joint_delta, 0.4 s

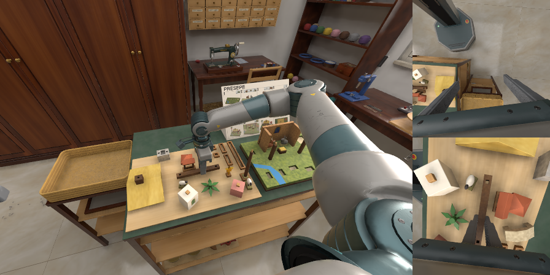R joints 87 45 -106 111 -100 74 -11, 548 -231 842, 0 0 -100, 98 -19 0, 19. L joints 114 61 -88 122 -68 102 -116, 463 318 1150, 0 0 -100, 0 100 0, 128. Torso joints 715. Base. Head -27 41. Camera 131 -38 1447, 66 -34 -67, -45 -89 0

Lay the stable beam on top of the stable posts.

R588578522548581562450490 L500500501500501501500500 B500500500
